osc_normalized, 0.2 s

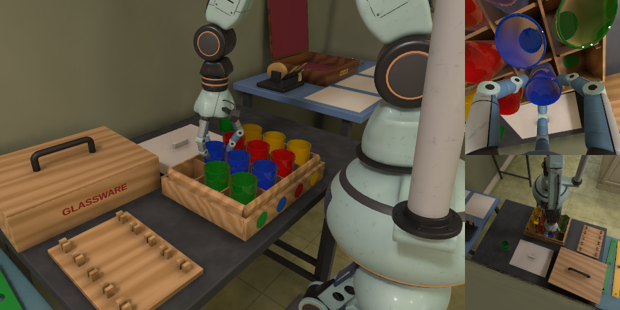R 359 35 98, 1 0 -100, 89 46 0, 53, tips 0 -34 146, 30 18 146, -31 18 146. Base. Camera -26 707 482, 40 -79 -46, -89 -46 3

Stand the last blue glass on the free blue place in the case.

[0.000, 0.001, 0.004, 0.000, 0.000, 0.000, 0.13, 0.000, -0.045, 0.002, 0.034, 0.019, 0.002, -0.034, 0.020, 0.002, 0.000, 0.000, 0.000]
